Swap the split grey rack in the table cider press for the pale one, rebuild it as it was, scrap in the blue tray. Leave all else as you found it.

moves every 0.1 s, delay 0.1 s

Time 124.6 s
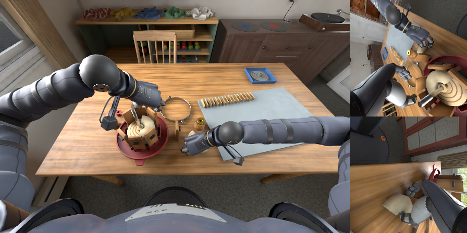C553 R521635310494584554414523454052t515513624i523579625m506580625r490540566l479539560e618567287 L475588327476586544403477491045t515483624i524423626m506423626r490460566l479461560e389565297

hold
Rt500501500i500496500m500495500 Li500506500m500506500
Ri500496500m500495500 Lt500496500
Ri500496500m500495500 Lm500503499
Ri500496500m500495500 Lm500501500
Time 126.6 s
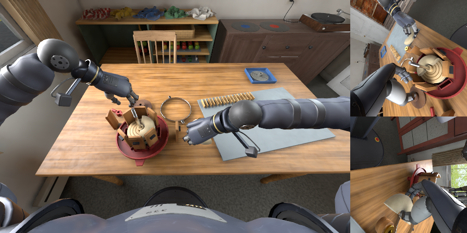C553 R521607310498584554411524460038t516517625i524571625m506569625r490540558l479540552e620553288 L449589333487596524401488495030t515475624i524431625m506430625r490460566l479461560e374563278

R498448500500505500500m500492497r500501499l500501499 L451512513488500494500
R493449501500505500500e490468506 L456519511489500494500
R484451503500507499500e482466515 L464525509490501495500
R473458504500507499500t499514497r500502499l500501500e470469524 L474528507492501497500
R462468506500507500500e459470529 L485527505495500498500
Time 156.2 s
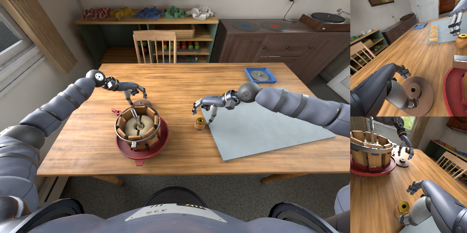C553 R532620339476595482427495568068t515505625i524588626m507588626r490540566l479539559e623563282 L451625371529594484432509427064t515493624i524414626m506414625r490460566l478460559e389583289

hold
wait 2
L500504499
L501509499
L501514499
L500516500
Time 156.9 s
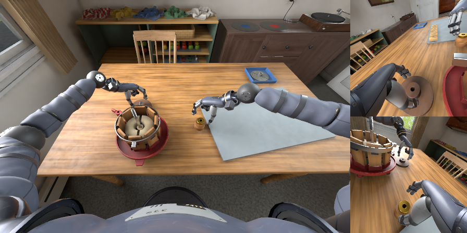C553 R532621339476595482427495568068t515505625i524588626m507588626r490540566l479539559e623563283 L451627371529594484432509427064t515493624i524414626m506414625r490460566l478460559e389584289

L499513500
L500508500
L500504500
hold
hold
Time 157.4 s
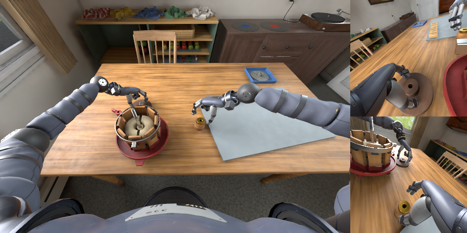C553 R532620339476595482427495568068t515505625i524588626m507588626r490540566l479539559e623563283 L451633371529594484432509427064t515493624i524414626m506414625r490460566l478460559e391586289

Lt500495500i500503500m500504500
Li500504500m500505500
Li500504500m500505500
Lt499495500i500505500m500505500
Lt499495500i500505500m500505500
Lt499495500i500505500m500505500
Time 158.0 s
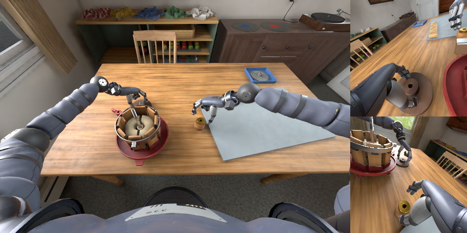C553 R532620339476595482427495568068t515505625i524588626m507588626r490540566l479539559e623563283 L451633371529594484432508427056t516490624i524419626m506420625r490460566l478460559e391586289

Lt499495500i500505500m500505500
Lt499495500i500506500m500505500
Lt499495500i500506500m500505500
Lt499495500i500506500m500505500
Lt499499500i500502500m500501500
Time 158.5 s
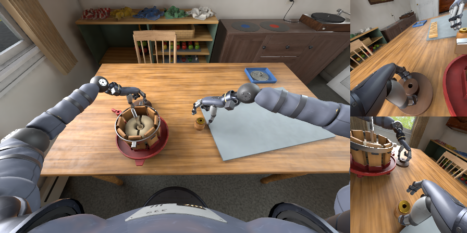C553 R532620339476595482427495568068t515505625i524588626m507588626r490540566l479539559e623563283 L451633371529594484432509427043t516486625i524427626m506428626r490460566l478460559e391586289

Lt500490499i499505499m500504499r500500499l501500499
Lt501479497i499510498m500508497r500500497l501500498
Lt502472494i498513497m500512496l501500497
L500500500i498513496r500500497
L500494500t501472493i498516496m499514495r500500497l500500498
L500485500t501476495i499514497m499512496r500500497l500500498
R500500499 L500469500t501480496i499511497m500510497r500500497l500500498
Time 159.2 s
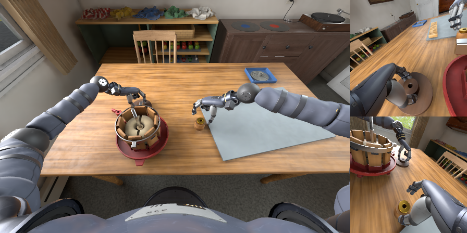C553 R532621339476595482427495568068t515505625i524588626m507588626r490540566l479539559e623563282 L451632371529594484432508427039t515483624i524429626m506430625r490460562l479460556e390586289

L500456499r500500497l500499498e491481502
L500448500t502477495i498512497m500511497l500499498e492477504
L500446500t502474494i498513497m500512496r500499498l500499498e494478505
L500444500t503471493i498514497m500513496l500499498e496478506
L501444498e497478506
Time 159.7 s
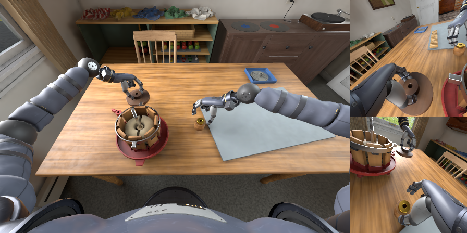C553 R532621339476595482427495568068t515505625i524588626m507588626r490540566l479539559e623563283 L451609371529594484432509427039t515484625i524429625m506430625r490460558l479459553e387576290

L501445494i498515496r499499499
L503447487
L506452476
L509460465r500498499
L510471456
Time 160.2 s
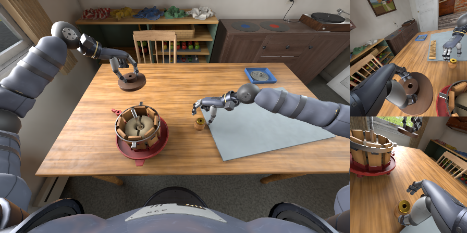C553 R532621339476595482427495568068t515505625i524588626m507588626r490540566l479539559e623563282 L452580364529594484432509427039t515484625i524429626m507430625r490459557l478458551e384566291

L511480451
L512486449e481492476
L513489448e482490476
L513491449
L511493453
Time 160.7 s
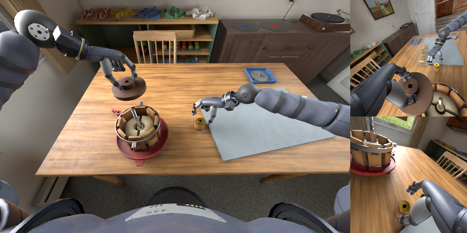C553 R532621339476595482427495568068t515505625i524588626m507588626r490540566l479539559e623563282 L458569338529594485432509427039t515484625i524429626m507430625r490457556l478458551e374561280

L508503464
L506513477
L503515490
L501511497
L500506500
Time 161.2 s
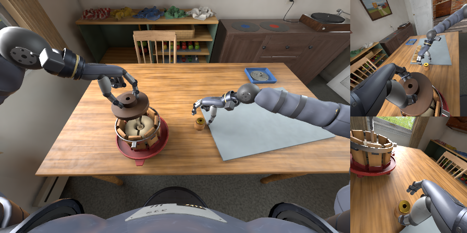C553 R532621339476595482427495568068t515505625i524588626m507588626r490540566l479539559e623563283 L463572321529594484432509427039t515484625i524429626m507430625r490457556l478458551e369559271

hold
hold
hold
R501505500 L500500500500499500500
R501512500500500499500 L500500500500499501500
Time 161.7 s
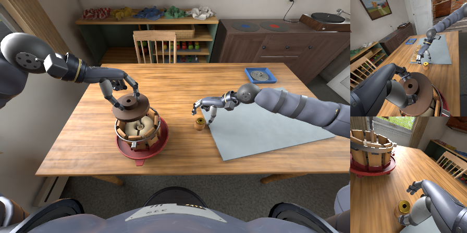C553 R532621339476595482427495568068t515505625i524588626m507588626r490540566l479539559e623563283 L463574321529594484432509427039t515484625i524429626m507430625r490457556l478458551e369560271

R500522499 L501500500501500502500
R500528499e496510502 L501500500501500503500
R501527500e496507503 L501501500
R500523500e497509501 L500501500501500501500
R500516500501500500500e497507501 L500503500501500501500
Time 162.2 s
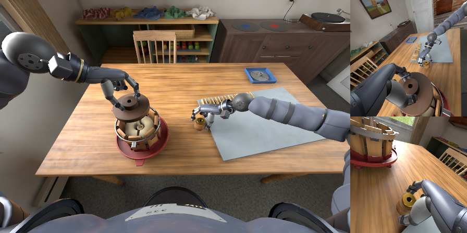C553 R532634339477595481427495568068t515505625i524588626m507588626r490540566l479539559e621567283 L463574321526595485433507426039t515484625i524429626m507430625r490457556l478458551e370560272

R500510499 L500505500
R500504500 L500507500
L500510500
L500516500t504472493m499513495
L500522500
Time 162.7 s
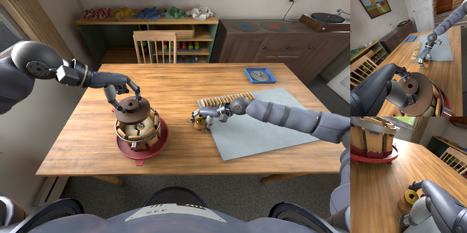C553 R532637339477596482427495568068t515505625i524588626m507588626r490540566l479539559e620569284 L463579321526596486433507426039t515484625i524429626m507430625r490457556l478458551e369561271

Rt500500499 L500528500
L500532499
L500532499
L500529500
L500523500
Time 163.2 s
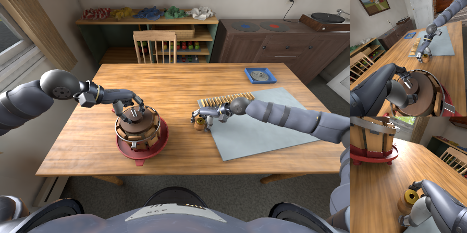C553 R532638339477596482427495568068t515505624i524588626m507588626r490540566l479539559e620569284 L463595321526596486433507427039t517484625i524429626m506430625r490457556l478458551e368565267

Rt500501500 L500517500
L500512500t501472493m500512496
L500508500
L500504499
Rt500500501
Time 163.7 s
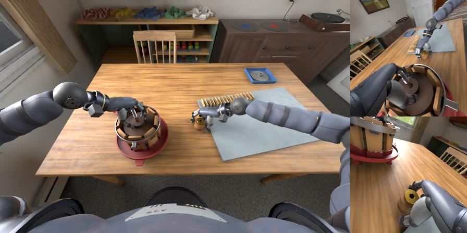C553 R532638339477596482427495568068t515505624i524588626m507588626r490540566l479539559e620569284 L463603321526596486433507427039t517484625i524429626m506430625r490457556l478458551e368567265

hold
hold
Rt500504500i500496500m500496500 L500501500t500478495i499511497m500509497
Rt500503500m500495500 Lt500493499i499504499m500503499
Ri500496500m500495500 Lt500501500i500499500m500499500
Rt500504500i500495500m500495500 Lt500502500i500498500m500498500
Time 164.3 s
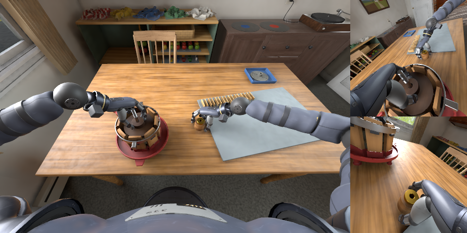C553 R532637339477596482427495568062t515507625i524585626m506584626r490540566l479539559e620569284 L463603321526596486433507426041t517485624i524429625m506430625r490457556l478458551e368567265

Rm500495500 Lt500503500i500497500m500497500
Ri500495500m500494500 Lt500504500i500496500m500496500
Rt499504500i500495500m500494500 Lt499511500i500487500m500487500r500502503l500501501
Ri500495500m500494500 Lt498512500m500487500r500503504l500502505
Rt500504500i500495500m500499500 Lt497511499r500502506l500501504
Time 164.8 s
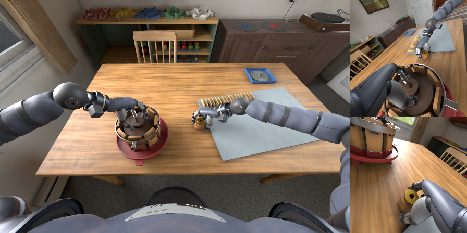C553 R532637339477596482427495568051t515511625i524577626m506576626r490540566l479539559e620569284 L463603321526596486433507426057t517491625i524418626m506419625r490458558l478459552e368567265

Rt500504500i500495500 Lt497507499i499498500l500501503
Rt500501500i500499500m500498499 Lt497504499l501500502
Rt500506499i500497499m500495498r500500499 Lr500500502
Rt500512499i499495499m500493498r500500497l500500497 Lt497501500r500500502l501500502
Rt501516498i499493499m500492498 Lt497500500r500500502l500500502
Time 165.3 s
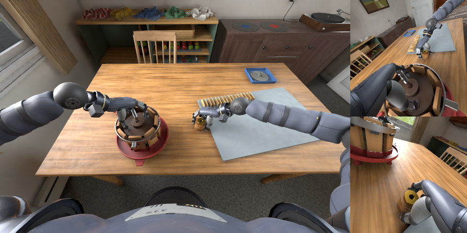C553 R532638339477596482427495568047t515512624i524574625m506574625r490540566l479539559e620569284 L463603321525596486433507426070t515498624i523414626m506414625r490460563l479460557e368567265

Rr500500497 Lt498499500r500500502
Rt500516498i499492499m500492499r500500497l501501498 Lt498498500l500500502
R500499501r500500497l501501498 L500500500r500500501
R500494500r500500497l500501498 L500495500t498497501
R499486500 L500487501t498497501
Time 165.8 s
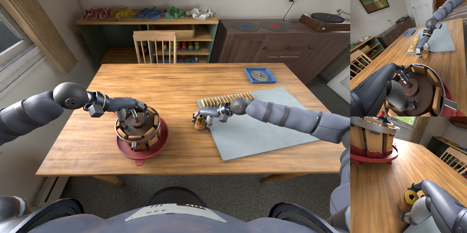C553 R532637339477596482427495568045t515513624i523573626m507573626r490540561l479540555e620569284 L463603321525596486433507426068t514497624i523414626m506414625r490460566l478460560e368567265

R493473498t501516498r500501497l500500498 L500475500t501496500
R484462496 L500464500t502497500
R474459493r500501498l500501498 L497462502500499501500
R465461491 L492468507500498501500e500488506
R461463491r499501499l500501498e485486521 L482488516501496503500
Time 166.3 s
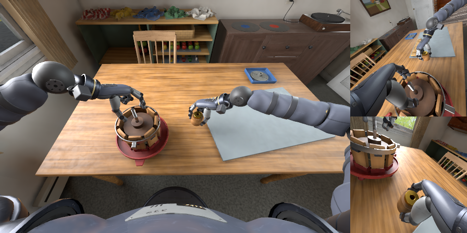C553 R524620336477596482427495568045t515513624i523573626m507573626r490541557l478541552e620564286 L462587322525596486433507426064t515493625i523414626m506414625r490460566l478460560e368564268

R461463490e483484522 L473508524501494505500
R461463490 L469519528502493505500
R461463490r500501499 L468523529502493506500
R461463490 L468524530502492506500
R461463490 L468524530502492506500
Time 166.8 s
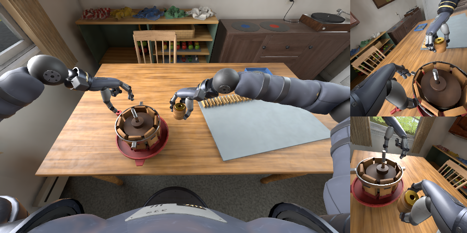C553 R502600331477596482427495568045t515513624i523573626m507573626r490542556l478542551e610556298 L446593336517598491442503418064t515493625i523414626m506414625r490460566l478460560e368562266

R461463490e468479522 L468525530503493506500
R461463490e467477520 L469527528503493507500
R460466489e465477518 L471530526503492507500
R459468489e462477516 L474533525503492506500
R459471489 L478534521502493505500
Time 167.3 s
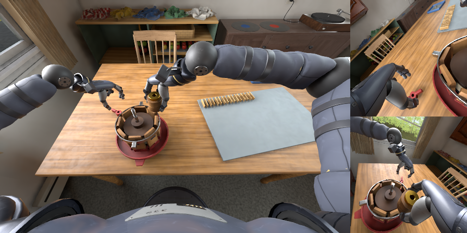C553 R480580325477596482427495568045t515513624i523573626m507573626r490543556l478542551e592545310 L429608352507600497454501411064t515493625i523414626m506414625r490460566l478460560e368565267

R460478490 L482534516502494505500
R468492492 L488531511502496504500
R479506494 L494526506501498502500
R491511497 L499517502
R498510499 L500510500
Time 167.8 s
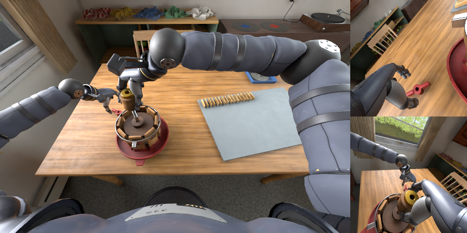C553 R463575321477596482427495568045t515513624i523573626m507573626r490543556l478542551e574538315 L422625359501600499461500408064t515493625i523414626m506414625r490460566l478460560e371570269

L500504500
hold
R500500500
hold
hold
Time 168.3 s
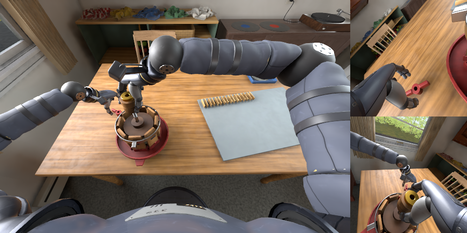C553 R463577321477596482427495568045t515513624i523573626m507573626r490543556l478542551e573540316 L421627359500600500461500408064t515493625i523414626m506414625r490460566l478460560e371571269

R500500500501500499500
R499501500502500498500
R499502501502500498500
R499502501502500498500t502516498m499492497r500501500
R500502500
